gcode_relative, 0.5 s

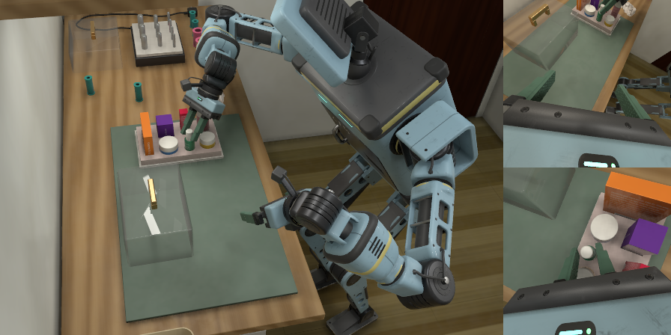R 498 -235 89, 54 17 -82, 29 -96 0, 31. L 502 191 206, 5 -75 -66, -100 -5 -2, 110. Base. Camera 991 898 1155, -38 -61 -70, -87 49 4

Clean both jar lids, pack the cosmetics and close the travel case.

T1 G91 G1 X6.3 Y7.3 Z29.9 A0.3 B-0.4 C2.2 S30.7
